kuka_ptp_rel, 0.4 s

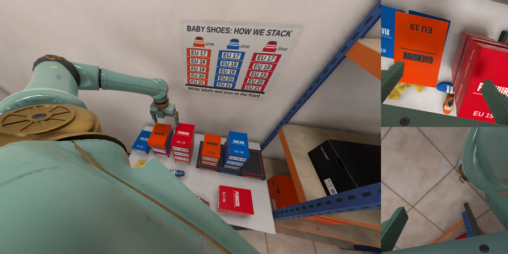R joints -11 19 -45 36 22 -15 35, 26 -310 561, 0 1 -100, 1 100 1, 110. L joints 73 82 -98 107 101 -77 -101, 345 447 994, 1 -1 -100, 49 -87 1, 110. Torso joints 473. Base. Head 41 50. Camera 86 50 1505, 48 42 -77, 65 -76 0

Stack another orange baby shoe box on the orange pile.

R: PTP_REL {A1 0.04, A2 0.01, A3 -0.09, A4 -0.06, A5 0.11, A6 0.06, A7 -0.06}
L: PTP_REL {A1 -6.17, A2 1.08, A3 -2.21, A4 -7.15, A5 -2.85, A6 11.31, A7 -11.33}
